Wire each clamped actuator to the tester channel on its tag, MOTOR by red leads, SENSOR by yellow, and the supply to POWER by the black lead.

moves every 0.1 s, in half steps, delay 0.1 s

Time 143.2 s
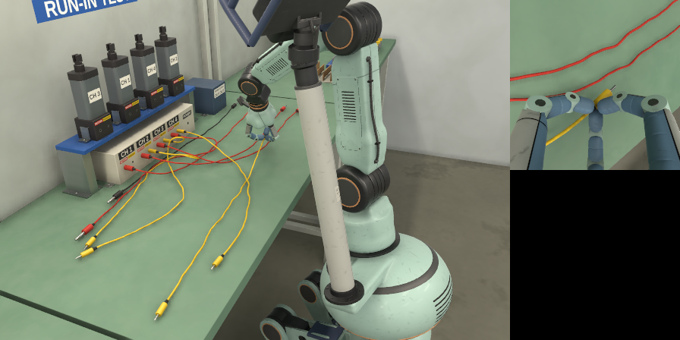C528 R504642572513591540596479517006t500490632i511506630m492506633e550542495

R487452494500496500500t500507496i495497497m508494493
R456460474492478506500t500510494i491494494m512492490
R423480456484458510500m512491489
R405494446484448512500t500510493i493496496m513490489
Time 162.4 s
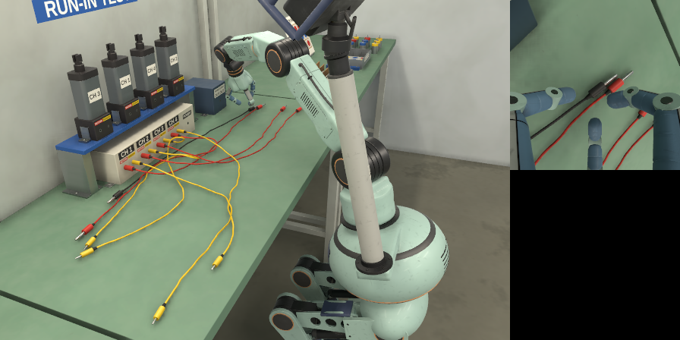C528 R488643661525591534597478487036t500469634i521512633m479512633e520574567

Rt500505499
Rt500505500
Rt500494502i498499499m502499499
Rt500503500i500500499m500500499
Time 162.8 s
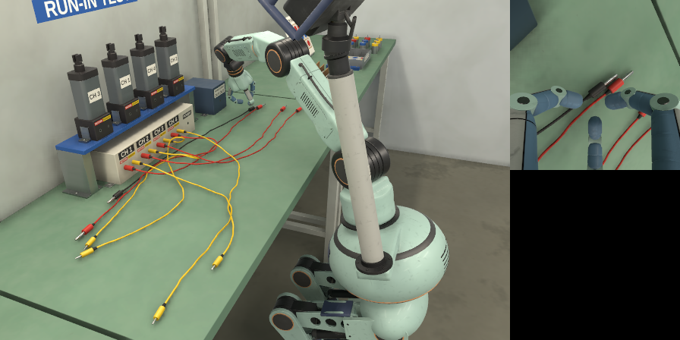C528 R488643661525591534597478487029t500476633i519511633m481511633e520574567

Ri501500500m499500500
R502508501i501500501m499500501
R505526504500498500500
R509542505
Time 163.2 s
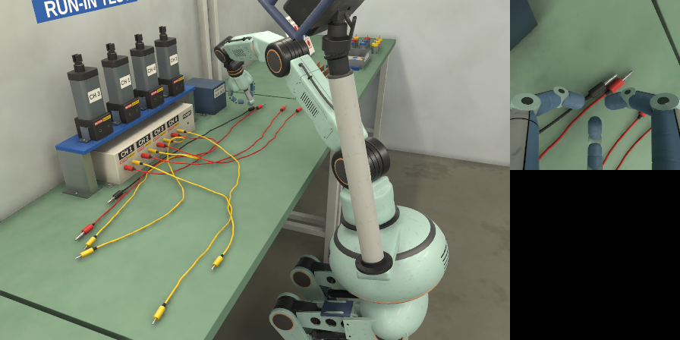C528 R488644661525591534597478487028t500478633i519511633m481511633e520574567

R511544505501498502500
R507538504
R504528501
R500524500t500504500i495497500m503498501
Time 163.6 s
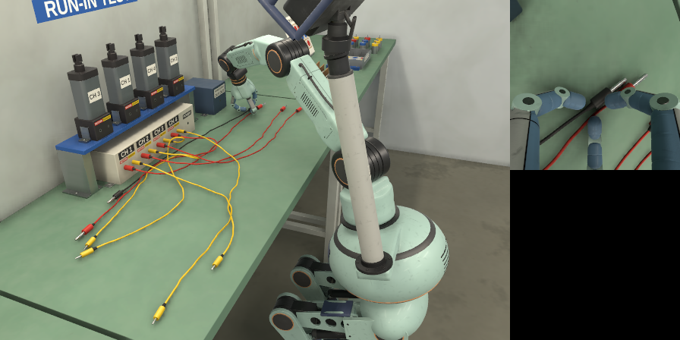C528 R490652662524591535597479488027t500478633i520511633m483511631e521574568

R499524502i495498500
Ri495498500
Rt500503501m502498502
Rt500503501i496498501m502498502
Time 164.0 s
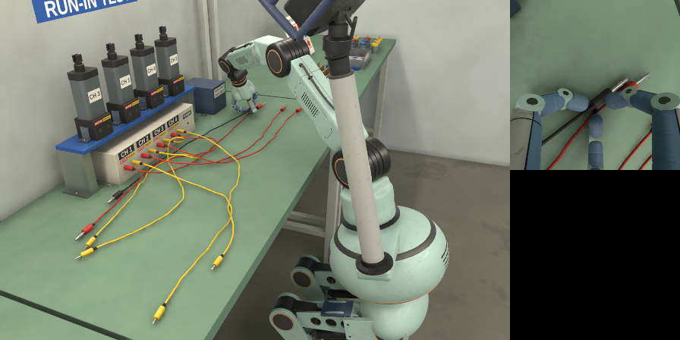C528 R490652662524590536597480488022t500483632i520511632m487509631e520574568

Rt500503501i499500501m502498502
Rt500503500i500501501m502498502
Rt500498500m502498501
Ri501501502m502497502
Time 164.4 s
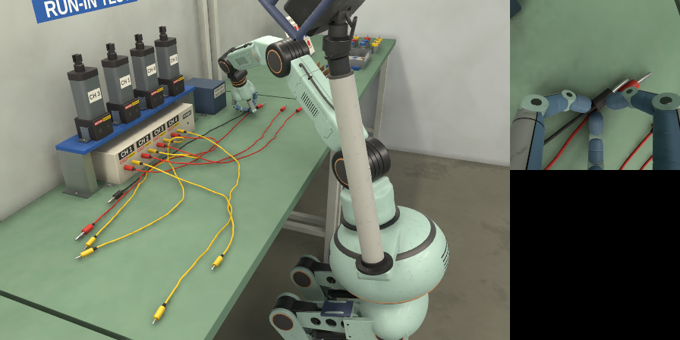C528 R490652662523590536597480488017t500487632i521512631m491507631e520575568

Rt500497501i502501502
Rm501497502
Rm499499502
R501516502t500500501i499500501m500498500
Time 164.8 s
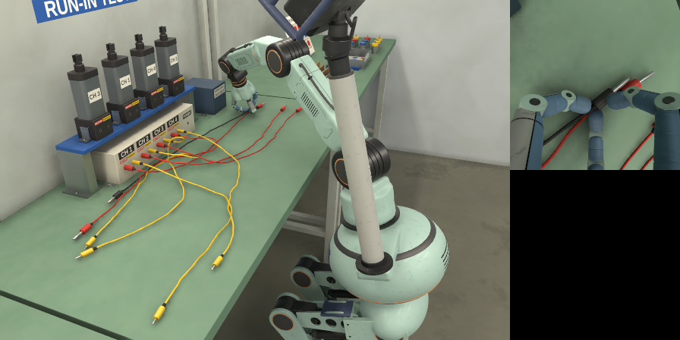C528 R490653661523590536597480488016t500486631i522512630m494505631e520575568

R501506502t500501500i497499500m502497499
R501494502
R501480502i497499500
R500466500
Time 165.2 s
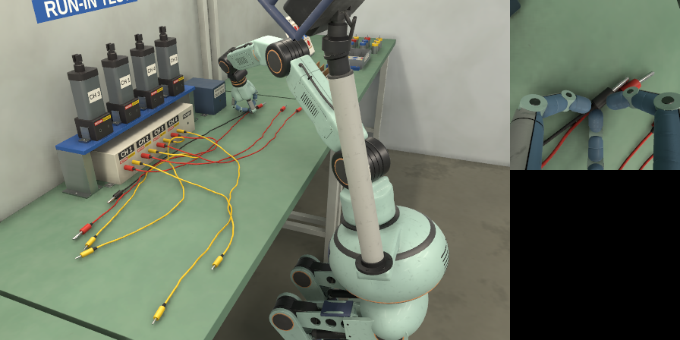C528 R490652662524591535597479488013t500486631i520511630m494504631e521574568

R501458498t500501501i500500501m500499500
R500462500
R502478501t500501500
Rt500502499i499499500m501499499
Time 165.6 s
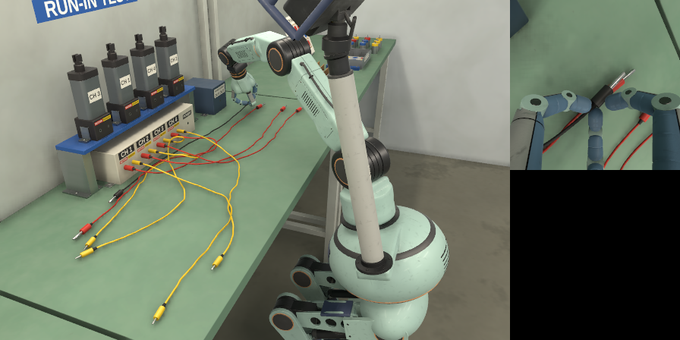C528 R490644662524591535597479488013t500486632i519511631m494504632e522573567

R500498500
hold
Rm502498499
Rt500501500
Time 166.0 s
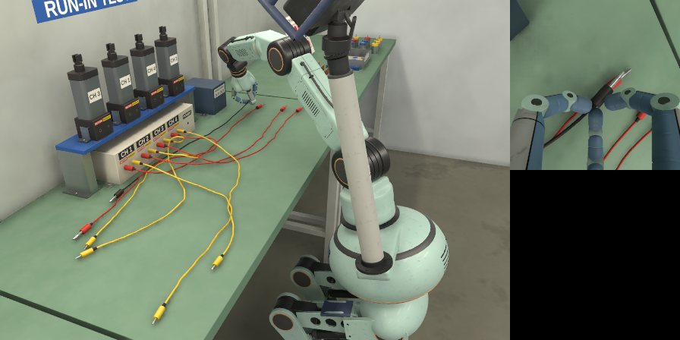C528 R490643662524591535597479488012t500487632i519510631m494504632e522573567

R500506500t500503499i497499499m504497498
R500518500t500505497i494497497m506495495
R499526502t500506497m507495494
R499530502t500506496i494497497m508494493
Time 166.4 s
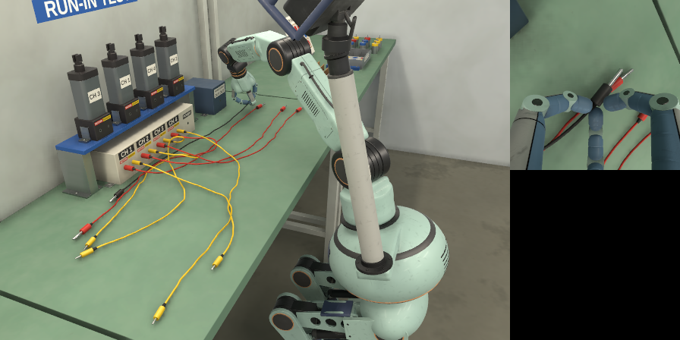C528 R490646662524591535597479488008t500488631i515509630m495504632e521573567

R500530500t500507496i495497498m510493492
R500528500t500509495i494496497m511491490
R500522500t500507496i496498499m510492491
R500512500t500500498i501501501m500497495
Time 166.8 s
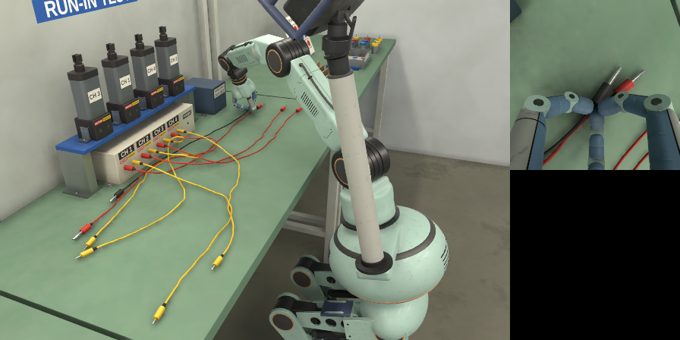C528 R490652662524591535597479488003t500490631i510506627m496505632e521575568

Rt500492501i507504505m489503499
Rt500488501i509505506m485506500
Rt500489503i510506508m484506502
R500504500t500492502i509506507m486506503
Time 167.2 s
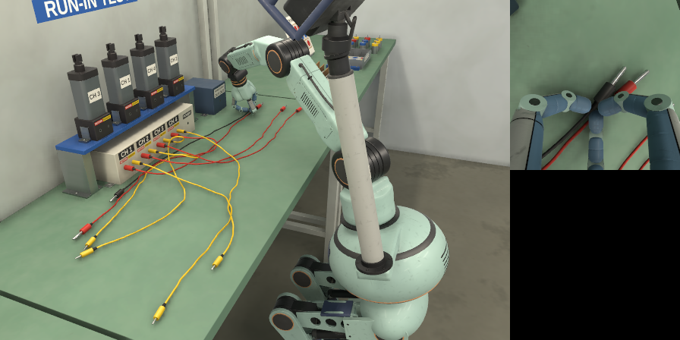C528 R490652662524591535597479488017t500482631i515508629m488508630e521575568

Ri507504505m488504503
Rt500496501i505503503m490503503
R500498500t500496502m491503504
R500478500
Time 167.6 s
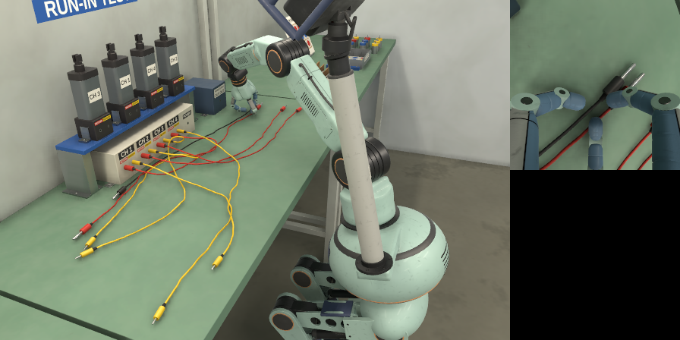C528 R490652662524591535597479488031t500478632i522513635m481512630e521575568

R499460498t500499501i498499499m493501504
R496454493t500502500i496498498m501499501
R496464493501500498500t500503499m505498499
R497482497m506498498
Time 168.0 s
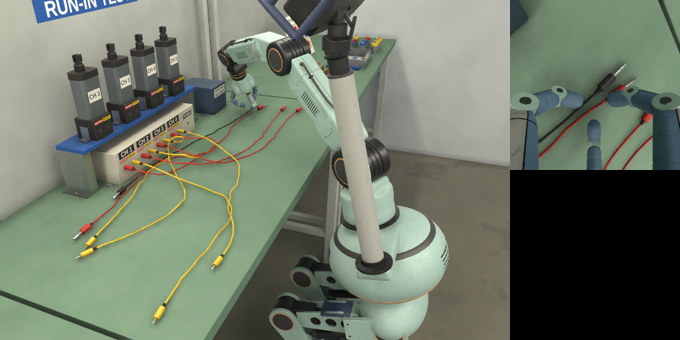C528 R490644661524591535597479488035t500476633i521512634m475513634e521573566

R498494499
Rm503499499
hold
R503500505500498500500
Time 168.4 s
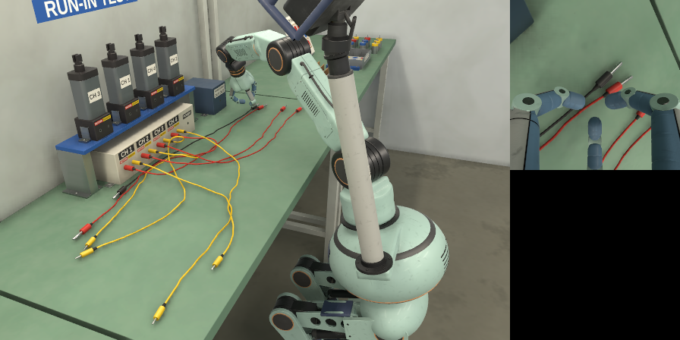C528 R489643661524590535597478488029t500478633i519511633m481511632e521573566

R509500513500490500500
R513500521500484500500
R515500521500482500500
R512500516500486500500
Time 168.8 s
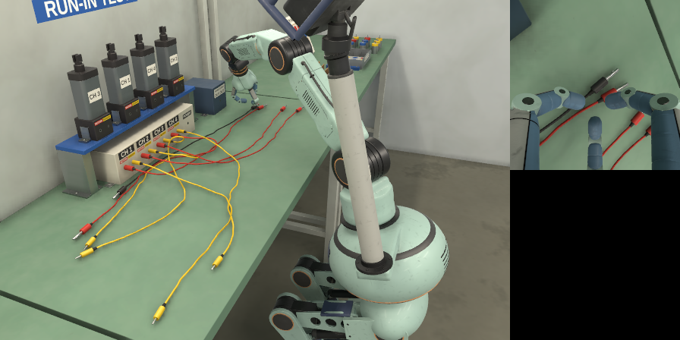C528 R492643664521590537598478498028t500478633i519511633m481511632e523572567

hold
hold
hold
R501522502
